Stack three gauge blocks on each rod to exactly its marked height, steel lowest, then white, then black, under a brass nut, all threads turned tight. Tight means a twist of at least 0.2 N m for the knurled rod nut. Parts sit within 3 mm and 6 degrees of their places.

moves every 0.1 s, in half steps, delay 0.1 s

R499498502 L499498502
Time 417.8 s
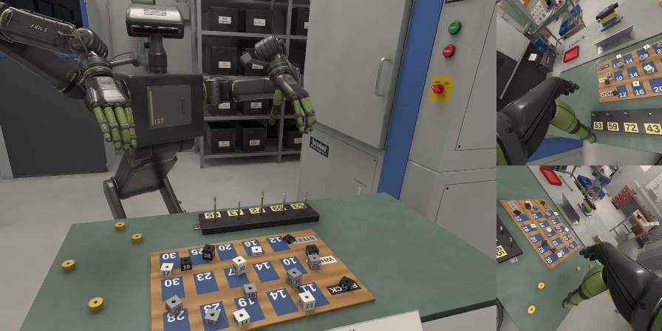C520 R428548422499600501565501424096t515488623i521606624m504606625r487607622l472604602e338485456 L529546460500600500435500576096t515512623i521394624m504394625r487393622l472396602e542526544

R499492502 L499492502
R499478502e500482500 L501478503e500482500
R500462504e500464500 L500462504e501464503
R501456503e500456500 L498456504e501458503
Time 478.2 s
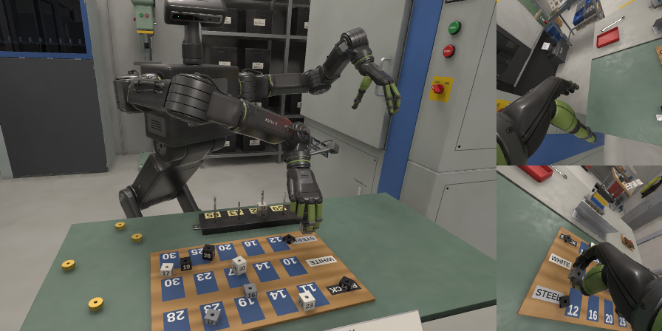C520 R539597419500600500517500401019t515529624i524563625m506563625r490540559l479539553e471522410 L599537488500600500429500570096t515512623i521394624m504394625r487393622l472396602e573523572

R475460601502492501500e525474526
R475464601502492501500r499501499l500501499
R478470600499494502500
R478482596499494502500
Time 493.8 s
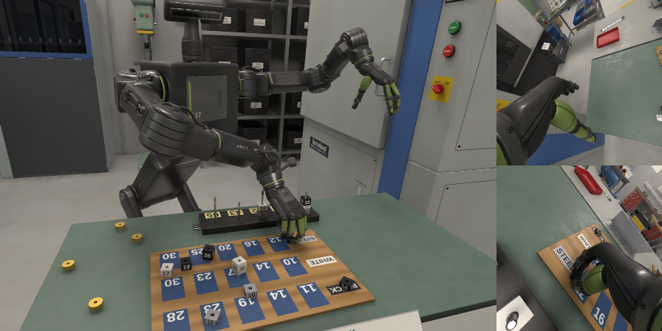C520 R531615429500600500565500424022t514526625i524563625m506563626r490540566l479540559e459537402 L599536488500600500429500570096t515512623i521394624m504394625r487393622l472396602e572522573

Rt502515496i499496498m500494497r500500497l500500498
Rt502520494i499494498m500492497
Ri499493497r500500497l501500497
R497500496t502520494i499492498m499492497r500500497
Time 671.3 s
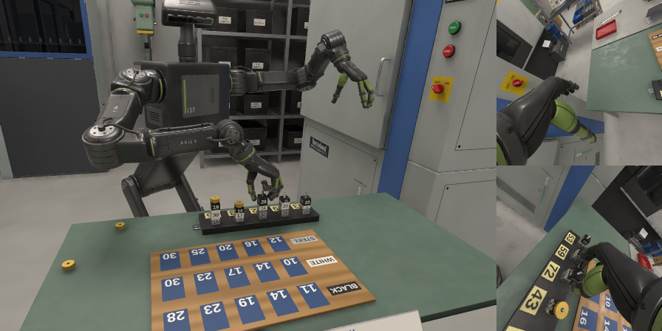C520 R513598453500600500596500527034t515522624i524572625m507571625r490540566l479539560e418553425 L589536516500600500429500571096t515512623i521394624m504394625r487393622l472396602e564523600

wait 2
R498498499
hold
R498496499
R497482501
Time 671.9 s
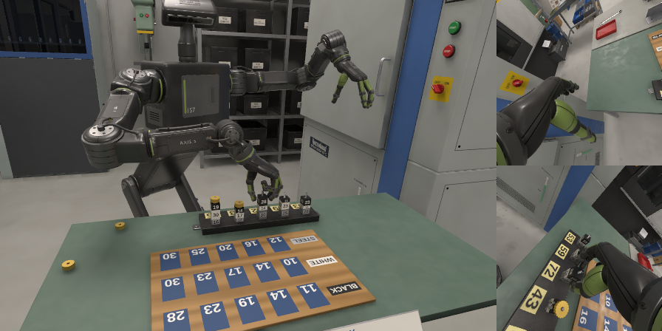C520 R513598453500600500596500527034t515522624i524572625m507571625r490540566l479539560e418553425 L589536516500600500429500571096t515512623i521394624m504394625r487393622l472396602e564523600

R495466502
R480450499499502502500
R462440495
R436448493500504500500
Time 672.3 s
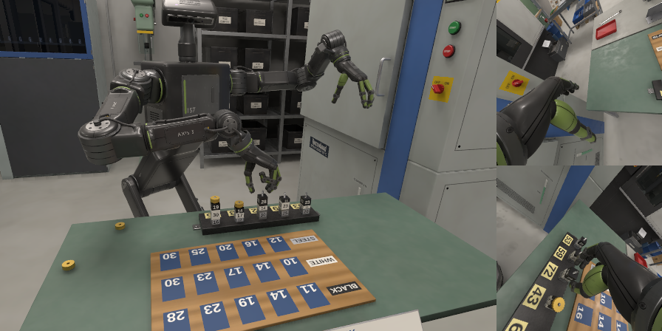C520 R510588453500600500597500526034t515522624i524572625m507571625r490540566l479539560e415549424 L589537516500600500429500571096t515512623i521394624m504394625r487393622l472396602e564523600

R411466490
R399486488500504500500e401474503
R399498488500504500500
R400508487502506501500
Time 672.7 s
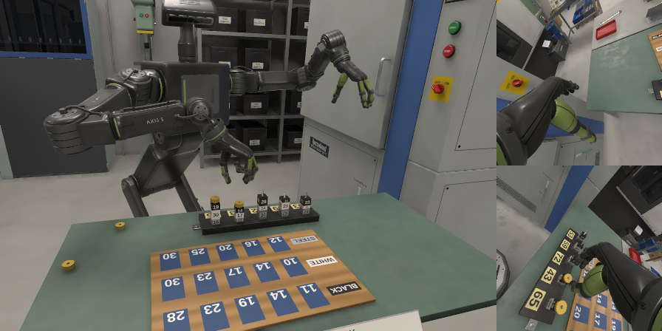C520 R492584451500600499597500523034t515522624i524572625m507571625r490540566l479539560e400545423 L589536516500600500429500571096t515512623i521394624m504394625r487393622l472396602e564523600

R399514488
R401516489500504500500
R403518488500504500500
R403522488500504500500
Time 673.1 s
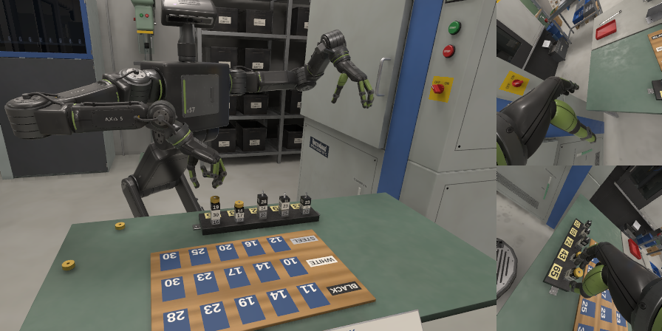C520 R470587448501600500598499520034t515522624i524572625m507571625r490540566l479539560e375538430 L589536516500600500429500571096t515512623i521394624m504394625r487393622l472396602e564523600

R403526488499504502500
R402528490499504502500
R404528491502504501500
R405532489502504501500
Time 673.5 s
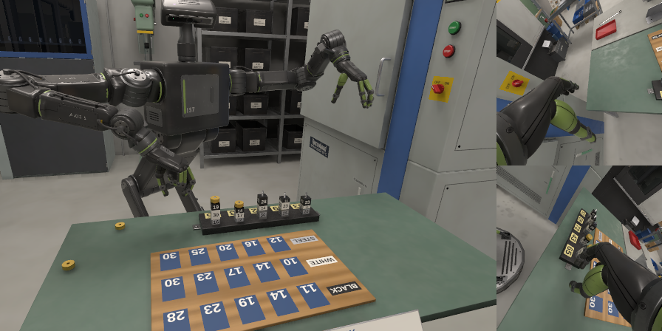C520 R449593446500600500599500516034t515522624i524572625m507571625r490540566l479539560e355526443 L589536516500600500429500571096t515512623i521394624m504394625r487393622l472396602e564523600

R406534487500504500500e456448563
R406534487500504500500e464460560
R410536489500504500500e472472553
R413540491500504500500
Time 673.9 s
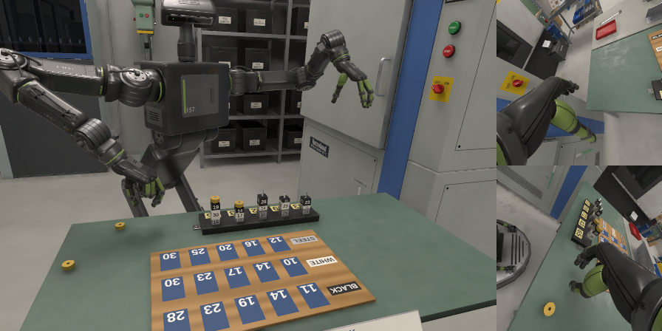C520 R428600443500600500599500512034t515522624i524572625m507571625r490540566l479539560e345514457 L589536516500600500429500571096t515512623i521394624m504394625r487393622l472396602e564523600

R422540491
R444536492500502500500
R467526495
R486514497
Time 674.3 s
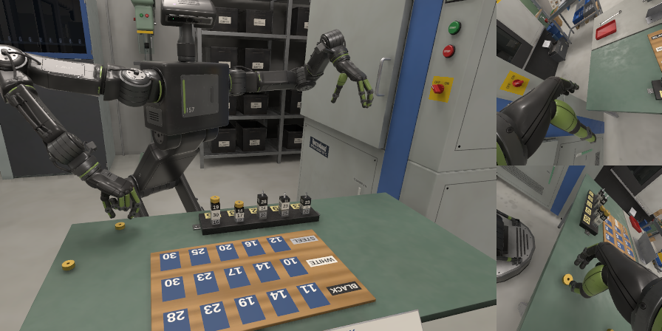C520 R414608441501600500600499510034t515522624i524572625m507571625r490540566l479539560e341513465 L589536516500600500429500571096t515512623i521394624m504394625r487393622l472396602e564523600

R498504499499500502500
R502498501
hold
hold
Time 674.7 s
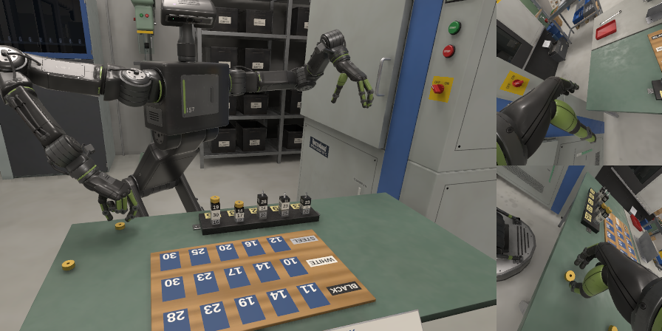C520 R413610441500600500600500509034t515522624i524572625m507571625r490540566l479539560e341513465 L589536516500600500429500571096t515512623i521394624m504394625r487393622l472396602e564523600

hold
R502500501
R504500500
hold
R500498500
hold
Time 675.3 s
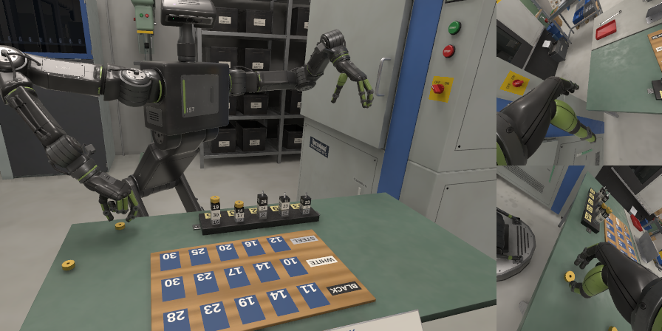C520 R413610441500600500600500510034t515522624i524572625m507571625r490540566l479539560e341513465 L589536516500600500429500571096t515512623i521394624m504394625r487393622l472396602e564523600

hold
R498506504
R496514505
R496520505
R496522503t500505500i500495500m500494500
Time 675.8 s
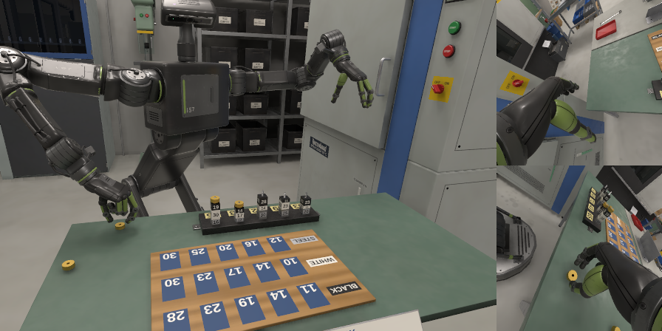C520 R412612442500600500600500510034t515522624i524572625m507571625r490540566l479539560e341514465 L589536516500600500429500571096t515512623i521394624m504394625r487393622l472396602e564523600

R499520502i500490500m500490500
R500516500t500505500m500495500
R500508500t500504500i500496500m500495500
R500502500t500501500i500501500m500499500
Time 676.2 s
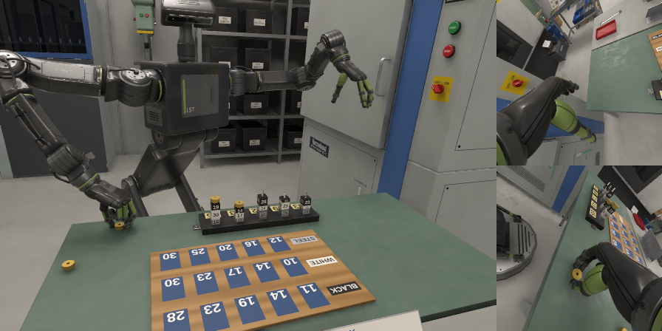C520 R412616442500600500600500510022t515527625i524563625m507564625r490540566l479539560e342516463 L589536516500600500429500571096t515512623i521394624m504394625r487393622l472396602e564523600

Rt501507498i499498499m499495498r500500499l500500499
Rt501514496i499494498m499493497r500500497l500500497
Rt501515496i499493498m499492497
Rr500500497
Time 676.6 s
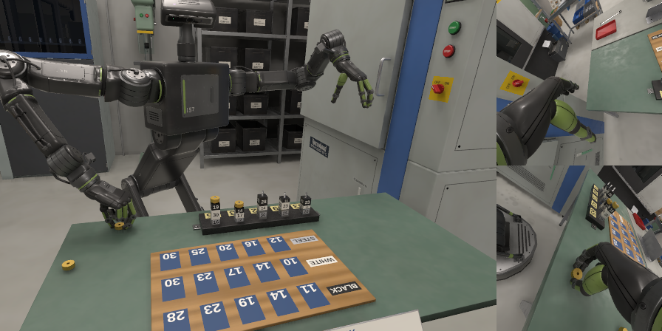C520 R412616442500600500600500510019t515529624i523562625m506563625r490540564l479539558e342516462 L589536516500600500429500571096t515512623i521394624m504394625r487393622l472396602e564523600

R502496501t501515496i499493498m500491497r500500497l501501497
R504482502
R508466502500498500500t500516495r500500497
R533448505500490500500r500500497l500500498
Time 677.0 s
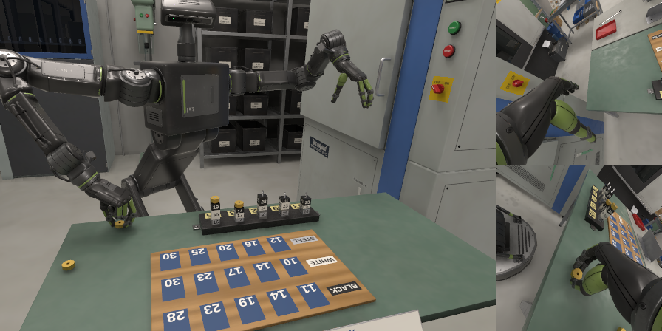C520 R412614442500600500600500510018t515529624i524562625m506563625r490540561l479540555e341515463 L589536516500600500429500571096t515512623i521394624m504394625r487393622l472396602e564523600

R563438508500480500500l500500498
R584442510500474500500t501517495i499493498m500490496r500501497l500500498
R593452510499474502500l500501498
R598458510499474502500
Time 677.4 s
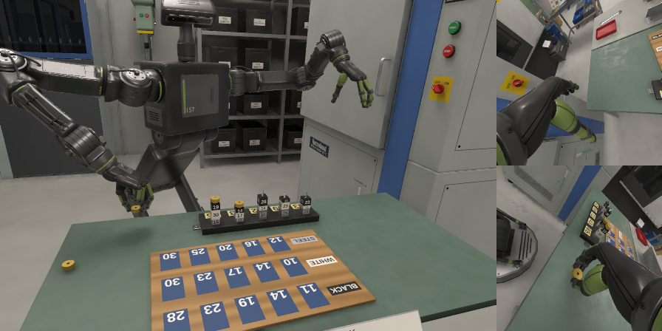C520 R427602443500600500597500525018t515529624i524562625m506563625r491541558l479540553e344514459 L589536516500600500429500571096t515512623i521394624m504394625r487393622l472396602e564523600

R599462511500474500500
R601466512501472498500r499501499l500501499
R601468512501472498500
R601470512500474500500
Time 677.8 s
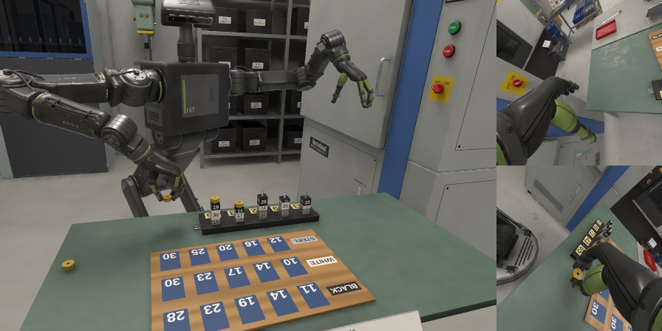C520 R449595446500600500590500545018t515529624i524562625m507563625r490542556l478542551e355526444 L589536516500600500429500571096t515512623i521394624m504394625r487393622l472396602e564523600

R602472514498474499500
R602474514498472499500e613546442
R603476513500472500500e619530449
R603478513501472498500
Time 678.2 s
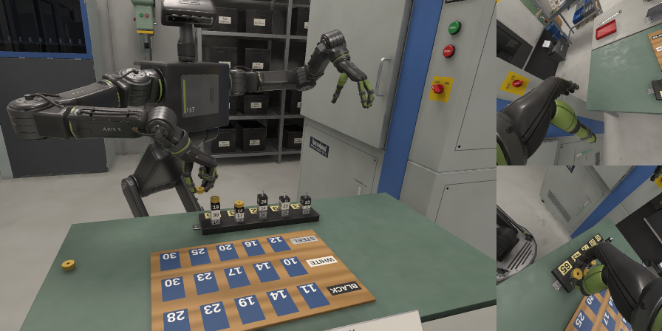C520 R471589448500600500578500562018t515529624i524562625m507563625r490542556l478542551e377539429 L589536516500600500429500571096t515512623i521394624m504394625r487393622l472396602e564523600

R604480515501472498500
R604482515498474499500
R602484514498474499500
R600488513501474498500
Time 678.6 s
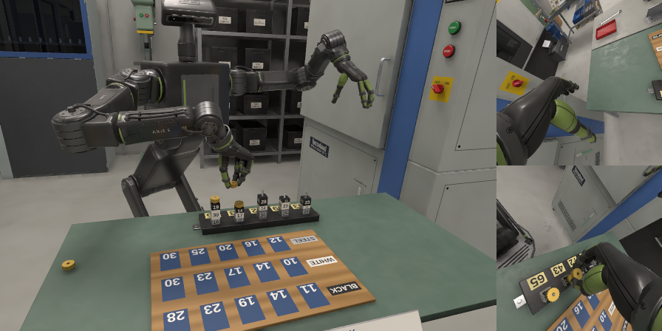C520 R495586451500600500564500577018t515529624i524562625m507563625r490542556l478542551e405543423 L589536516500600500429500571096t515512623i521394624m504394625r487393622l472396602e564523600

R594494513501474498500
R568502511498480499500
R541508507498488499500
R517506502
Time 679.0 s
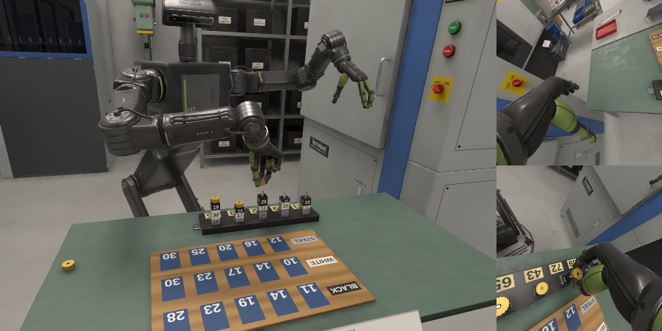C520 R513586453499600500550500587018t515529624i524562625m507563625r490542556l478542551e429545425 L590537516500600500429500571096t515512623i521394624m504394625r487393622l472396602e564523600

hold
R496498500
hold
hold
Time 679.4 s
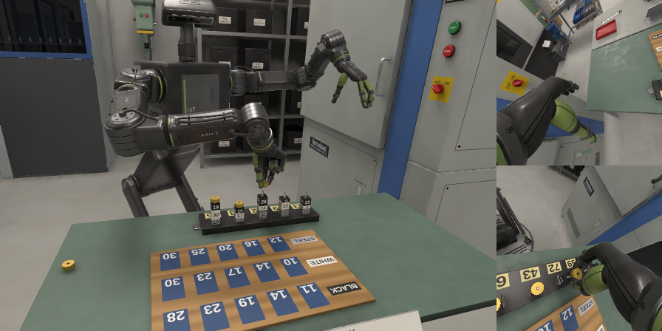C520 R514587453500600500549500587018t515529624i524562625m507563625r490542556l478542551e432545426 L589536516500600500429500571096t515512623i521394624m504394625r487393622l472396602e564523600

hold
R496498500
hold
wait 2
R494504499501500498500
